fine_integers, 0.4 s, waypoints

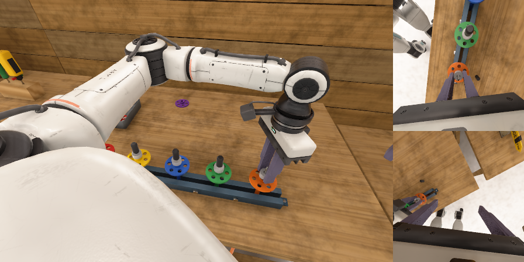R 503 -70 292, 0 0 -100, 0 -100 0, 128. L 443 154 124, 0 0 -100, 54 84 0, 27. Base. Head 49 42. Camera 125 63 519, 49 56 -67, 75 -66 0
50345,-7000,29229,-31410,5,-19,12800,44258,15372,12408,8842,30098,12,2652,0,0,0,8545,7326

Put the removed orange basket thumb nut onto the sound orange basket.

50344,-6980,29272,-31411,0,-21,12800,44134,15405,12218,21259,23067,-18,10,-3,3,-3,8540,7325
